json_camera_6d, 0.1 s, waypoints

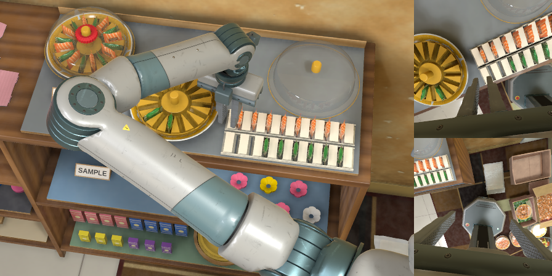R 439 48 1208, 1 51 86, 88 40 -25, 128. L 48 -43 1521, 0 51 86, 91 35 -20, 18. Base. Camera 2213, -1 -51 -86
{"right": {"position": [0.439, 0.048, 1.208], "rotation": [0.474, -0.759, 0.447, 0.880, 0.401, -0.253], "gripper": 0.128}, "left": {"position": [0.048, -0.043, 1.521], "rotation": [0.406, -0.788, 0.463, 0.914, 0.350, -0.205], "gripper": 0.018}, "base": [0.000, 0.000, 0.000]}

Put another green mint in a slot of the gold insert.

{"right": {"position": [0.440, 0.048, 1.208], "rotation": [0.474, -0.759, 0.446, 0.880, 0.402, -0.252], "gripper": 0.128}, "left": {"position": [0.126, -0.011, 1.530], "rotation": [0.175, -0.850, 0.497, 0.985, 0.146, -0.096], "gripper": 0.018}, "base": [0.000, 0.000, 0.000]}
